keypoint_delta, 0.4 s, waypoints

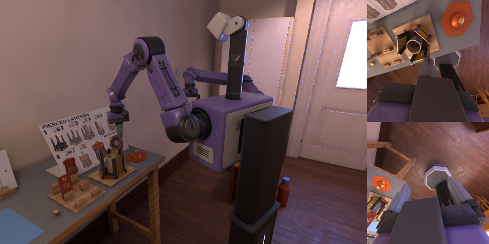R 43 340 1242, 0 100 0, 98 0 20, 94. L -314 399 932, 0 100 0, 87 0 50, 1. Base. Camera 607, 0 33 94, 100 -1 0

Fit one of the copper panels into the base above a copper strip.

R500500500 L497535499497500497505500502 B500500500
